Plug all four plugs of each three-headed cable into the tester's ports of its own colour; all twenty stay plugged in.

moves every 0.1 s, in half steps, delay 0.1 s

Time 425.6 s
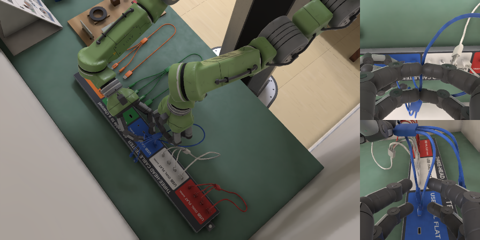C569 R490725328561540432423509437015t518484646i518515647m482516646r482484646e503674423 L507710325488599491559500420000t518508631i518495631m482493632r482507632e577667373

Rt500504500i500495500m500495500r500505500
Rt500504500i500495500m500495500r500505500
Rt500504500i500495500m500495500r500505500
Rt500504500i500495500m500495500r500505500
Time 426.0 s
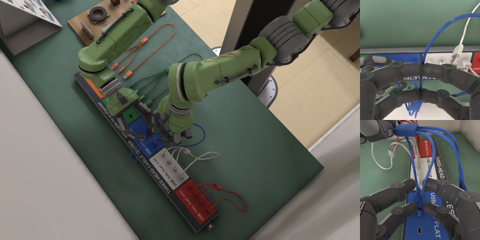C569 R490725328561540432423509436005t518489646i518510647m482510647r482490647e503674423 L507710325488599491559500420000t518508631i518495631m482493632r482507632e577667373

Rt500504500i500495500m500495500r500505500
Rt500504500i500494500m500498500r500501500
Rt500504500i500494499m500500499r500500499
Rt500505500i500493499m500500499r500500499
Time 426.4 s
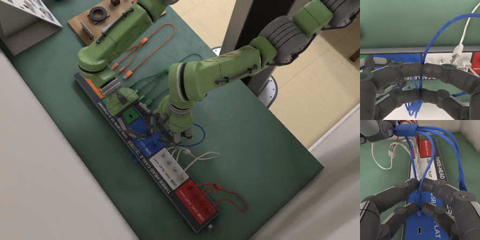C569 R490725328561540432423509436000t518493647i518506648m482509647r482490647e503674423 L507710325488599491559500420000t518508631i518495631m482493632r482507632e577667373

Rt500506500i500494499
Rt500507499
Rt500505497i500492496m500495498r500505498
R504498501498500503500t500510495i500483492m500488495r500513495
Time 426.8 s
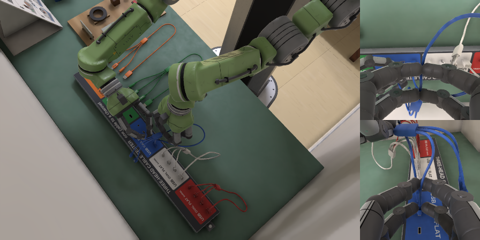C569 R490725328561540432423509436000t518495648i518507649m482509646r482490647e503674423 L507710325488599491559500420000t518508631i518495631m482493632r482507632e577667373

R507498500496500505500t500515492i500476487m500481491r500520491
R509498502495500506500t500517491i500475486m500480490r500521489
R509498502495500506500r500520490
R509500502495500506500t500513494i500479490m500487494r500514494
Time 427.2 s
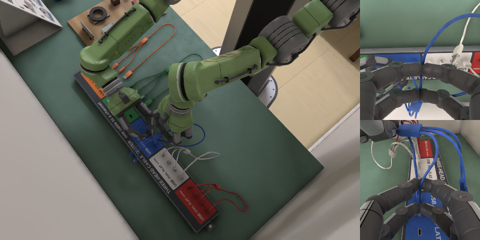C569 R491725328559540430423504436000t518495647i518505648m482505645r482494646e505676425 L507710325488599491559500420000t518508631i518495631m482493632r482507632e577667373

R509500502495500506500t500513493i500478489m500485493r500515493
Rt500514493i500477488m500484492r500516492
Rt500515492i500475486m500483491r500518491
Rt500516492m500482491
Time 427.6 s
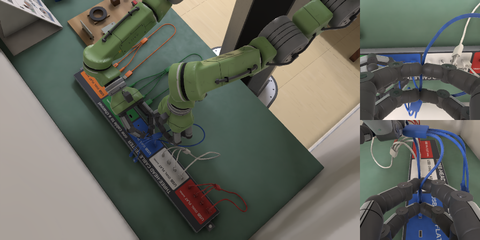C569 R492725328558541430423500436000t518495647i518505648m482505646r482494646e506677426 L507710325488599491559500420000t518508631i518495631m482493632r482507632e576667373

hold
hold
R502502501t500519489i500471482m500478487r500522487
R500502503t500520489i500470481m500477486r500524486
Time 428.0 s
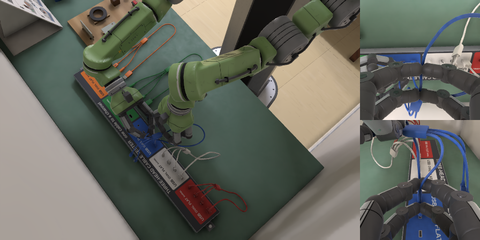C569 R492725328558541430423500436000t518495647i518505648m482505646r482494646e506677426 L507710325488599491559500420000t518508631i518495631m482493632r482507632e576667373

R499504504i500469480m500476485r500525485
R501506506t500521488i500468479m500475484r500526484
R501508506t500522487i500467478m500474483r500527483
R502510504t500523487i500466478m500473483r500528483
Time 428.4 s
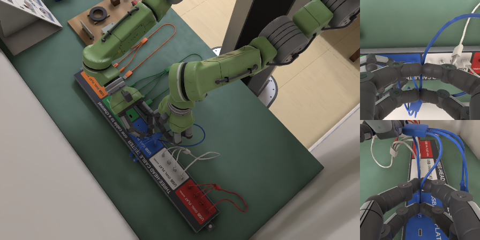C569 R492726328558540429423500436000t518496647i518505648m482505646r482495646e506677426 L507710325488599491559500420000t518508631i518495631m482493632r482507632e576667373

Rt500523486i500465476m500472481r500529481
R503506502t500524485i500464475m500471480r500530480
Ri500463474m500470479r500531479
Rt500525484i500462473m500469478r500532478
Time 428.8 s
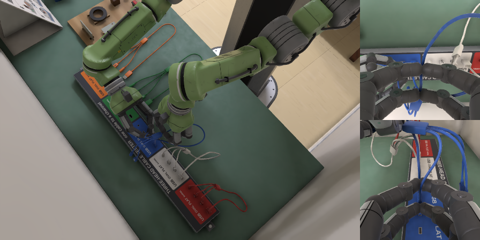C569 R492726328558540429423500436000t518496647i518505648m482505646r482494646e506677426 L507710325488599491559500420000t518508631i518495631m482493632r482507632e576667373

R503506502t500526484i500461472m500468478r500533478
R503510502t500527483i500460471m500467477r500534476
R503514502t500527482i500459469m500466475r500535475
R504518505t500528481i500458468m500465474r500536474
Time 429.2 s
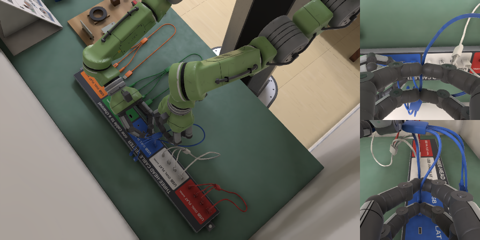C569 R492727329558540429423500436000t518496647i518505648m482505646r482494646e506677426 L507710325488599491559500420000t518508631i518495631m482493632r482507632e576667373

R504516505t500529481i500457467m500464473r500537473
Rt500529480i500456466m500463472r500538472
Rt500530480i500455465m500462471r500538471
Rt500531479i500455463m500461470r500539469
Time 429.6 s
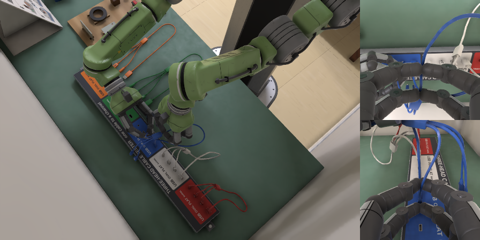C569 R491728329558540429423500436000t519496646i518505648m482505646r482494646e505677426 L507710325488599491559500420000t518508631i518495631m482493632r482507632e576667373

Rt500531478i500454462m500461468r500540468
Rt500532477i500453460m500460467r500541467
Rm500459466r500542466
Rt500533476i500452458m500458465r500542465
Rt500534475i500451457m500458464r500543464
Rt500534474i500451455m500457462r500544462
Rt500535473i500450454m500456461r500544461
Ri500449453m500456460r500545460
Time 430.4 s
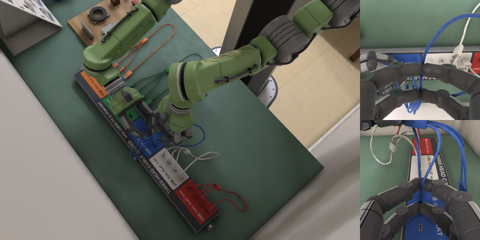C569 R491728329558540429423500436000t519497646i518505648m482505646r482494646e505677426 L507710325488599491559500420000t518508631i518495631m482493632r482507632e576667373

Rt500536472i500449452m500455459r500546459
Ri500448450m500454458r500546457
R504508501t500537471i500448449m500454457r500547456
R504502501t499537470i500447448m500453456r500547455
R506498502t499538469i500447446m500453454r500548454
Rt500538468i500446445m500452453r500548452
Ri500446443m500452451r500549451
Rt500539467i500445442m500451450r500549450
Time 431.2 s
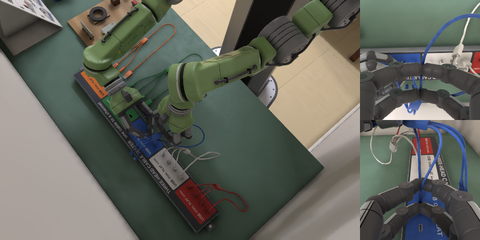C569 R491728329558541430423500436000t518497646i518505648m482505646r482495646e506677426 L507710325488599491559500420000t518508631i518495631m482493632r482507632e576667373

R504498501i500445441m500451449r500549449
Rt500540465i500445439m500450447r500550447
Ri500444438r500550446
Rt500521484i500458465m500466474r500534474
Rt500487500i500494494m500504498r500496498
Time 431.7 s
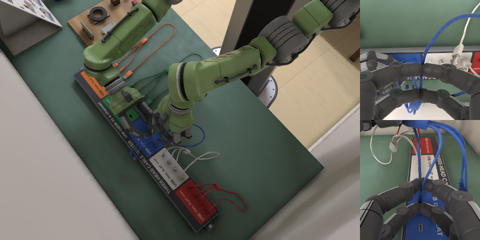C569 R491728329558541430423500436000t519497645i518506648m482505646r482495646e506677426 L507710325488599491559500420000t518508631i518495631m482493632r482507632e577667373

Rt500471502i500517502m500512498r500488498
Rt500468502i500520504
Rt500468501i500523505m500515500r500485501
Ri500522502m500518502r500482502
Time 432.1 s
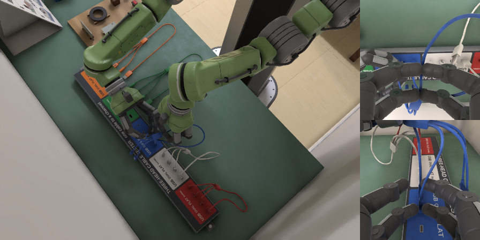C569 R492728329558541430423500436034t519468648i518518649m482514644r482485644e506677426 L507710325488599491559500420000t518508631i518495631m482493632r482507632e577667373

Ri500520500m500513503r500488503
Ri500520499m500507503
Ri500520498
Ri500520496
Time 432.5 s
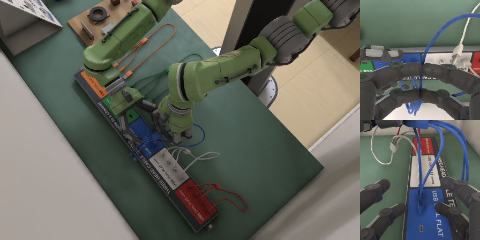C569 R492727329558541430423500436071t519454647i518541650m482528647r482472647e506677426 L507710325488599491559500420000t518508631i518495631m482493632r482507632e576667373

Ri500514497
hold
hold
R484496525
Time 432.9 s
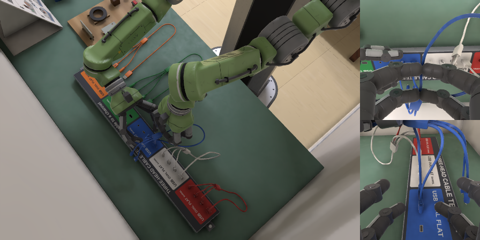C569 R492727329558541430423500436087t519454647i518557647m482528647r482472647e506677426 L507710325488599491559500420000t518508631i518495631m482493632r482507632e577667373

R463494547 L500498503500502500500
R440490558499504502500 L489498512500514500500
R427486553502510501500 L476498519499528502500
R413484540502518501500 L468500524499536502500
